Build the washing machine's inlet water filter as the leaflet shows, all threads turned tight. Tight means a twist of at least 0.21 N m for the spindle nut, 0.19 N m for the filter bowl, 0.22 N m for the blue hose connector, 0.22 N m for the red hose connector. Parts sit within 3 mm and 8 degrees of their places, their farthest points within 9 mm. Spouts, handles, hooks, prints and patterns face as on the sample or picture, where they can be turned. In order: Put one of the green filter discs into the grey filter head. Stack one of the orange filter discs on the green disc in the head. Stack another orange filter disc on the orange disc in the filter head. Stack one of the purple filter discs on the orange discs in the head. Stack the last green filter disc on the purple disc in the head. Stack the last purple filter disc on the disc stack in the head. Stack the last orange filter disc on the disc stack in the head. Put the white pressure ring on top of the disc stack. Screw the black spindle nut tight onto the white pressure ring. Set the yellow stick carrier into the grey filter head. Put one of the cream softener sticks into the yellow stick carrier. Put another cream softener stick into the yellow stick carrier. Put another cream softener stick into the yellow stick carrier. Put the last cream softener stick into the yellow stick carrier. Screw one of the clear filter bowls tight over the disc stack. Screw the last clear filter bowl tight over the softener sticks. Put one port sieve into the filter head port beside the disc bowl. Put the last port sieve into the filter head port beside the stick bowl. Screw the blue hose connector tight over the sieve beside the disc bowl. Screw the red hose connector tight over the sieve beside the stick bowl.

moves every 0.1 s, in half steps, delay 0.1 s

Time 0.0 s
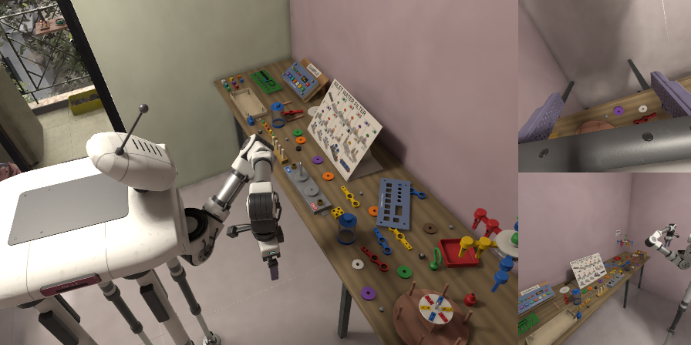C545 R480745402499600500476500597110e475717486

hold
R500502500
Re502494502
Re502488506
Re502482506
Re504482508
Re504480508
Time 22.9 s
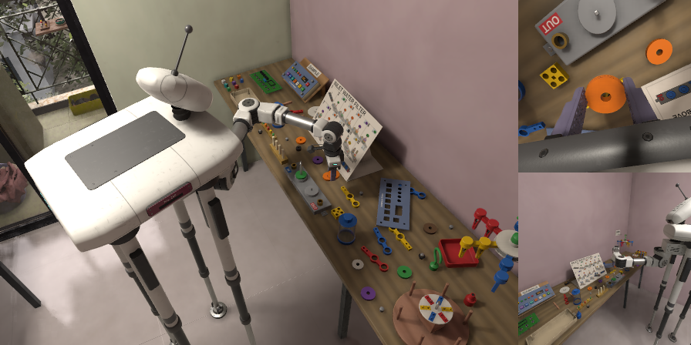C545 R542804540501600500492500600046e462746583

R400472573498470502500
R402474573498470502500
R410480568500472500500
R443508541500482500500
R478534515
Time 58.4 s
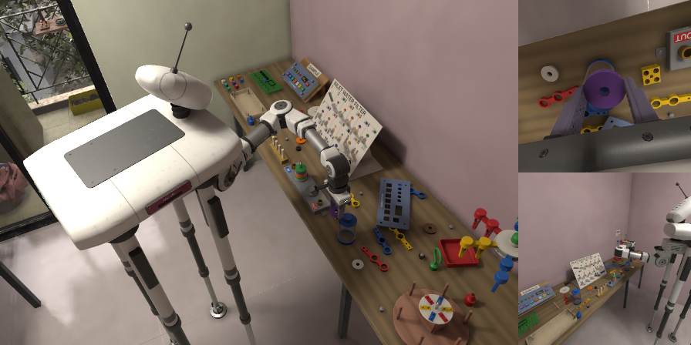C545 R540796485501600499463501593047e498739562

R461500621
R461500619e390512561
R461500619e387514551
R461500621502500500500e385508541
R461500621e387508531
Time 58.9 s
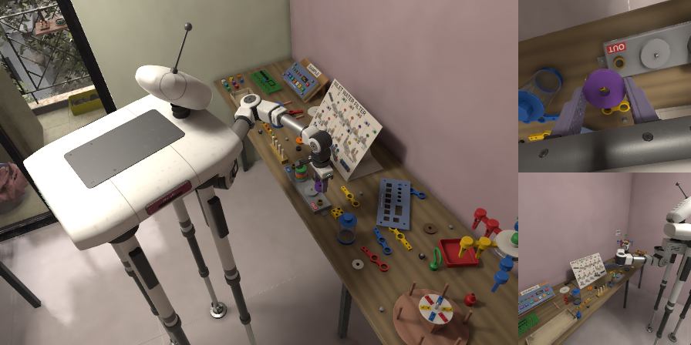C545 R529796518500600499463501593047e468741581

R459500619502500502500e391512523
R461500619
R461500619
R461500619
R465506609
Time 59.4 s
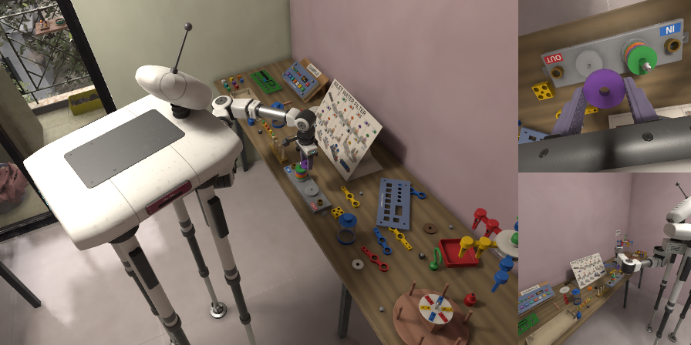C545 R518796550500600499463501593047e438744587

R478524569
R493540524
R500530502
hold
hold
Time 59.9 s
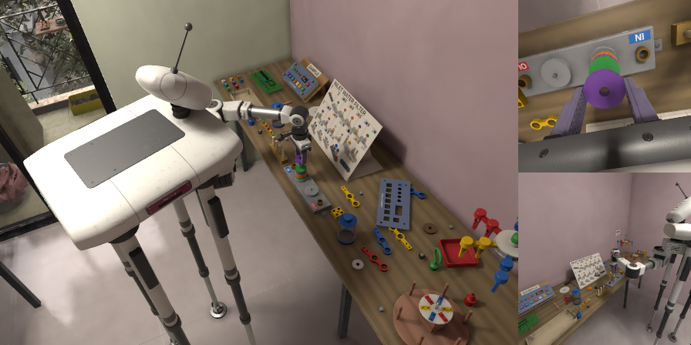C545 R514802563500600500463500593047e427747586

hold
R502508500
R502516500502498500500
R500518500
R500518498
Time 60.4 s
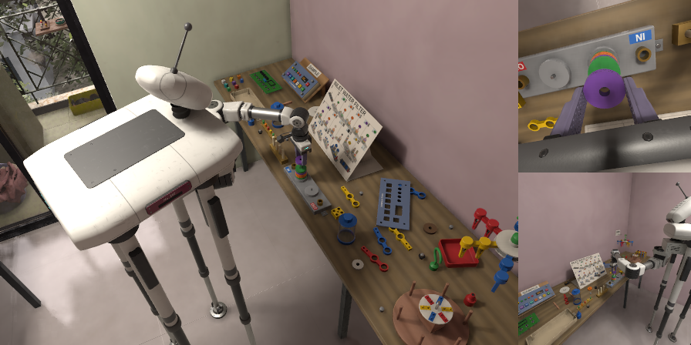C545 R515804563500600501462499592047e428748586

R500520500
R500520500
R498518500
R500518500
R500518500
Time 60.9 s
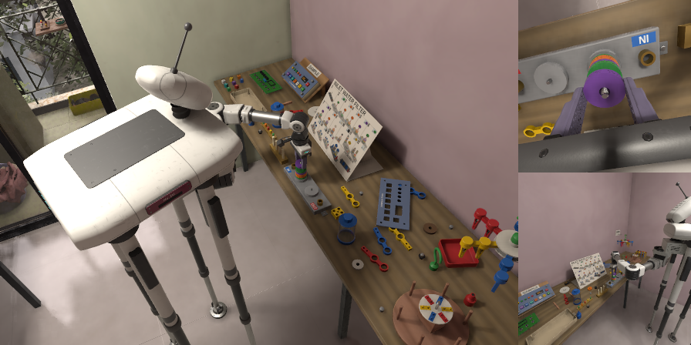C545 R514809562500600501462499592047e428750586

R500520500
R500520500
R500516500
R500510500
hold
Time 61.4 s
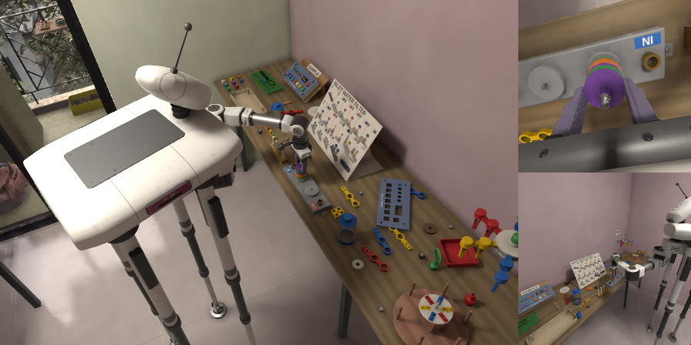C545 R515814562500600501462499592046e428753586

hold
R500504500500500500518
hold
hold
hold
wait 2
